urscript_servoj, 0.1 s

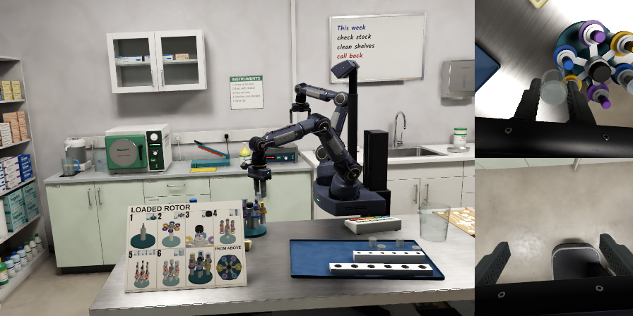R joints 43 -25 3 87 -25 92 41, 170 -494 423, 1 -28 -96, -100 -4 0, 110. L joints 15 34 -9 60 -14 79 14, 530 449 201, 0 0 -100, 56 -83 0, 31. Torso joints 589. Base. Camera 662 2105 690, -2 -98 -19, -100 3 -4
servoj([0.7511, -0.4335, 0.0443, 1.5183, -0.4403, 1.6067, 0.7078]) # right
rq_move(0) # right
servoj([0.2666, 0.5936, -0.1500, 1.0523, -0.2418, 1.3740, 0.2417]) # left
rq_move(183) # left
set_torso([0.589])
set_base([0.000, 0.000, 0.0000])

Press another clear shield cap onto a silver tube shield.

servoj([0.2068, 0.7101, -0.1343, 0.8665, -0.2488, 1.4636, 0.2564]) # left
rq_move(254) # left
set_base([0.000, 0.000, -0.0003])
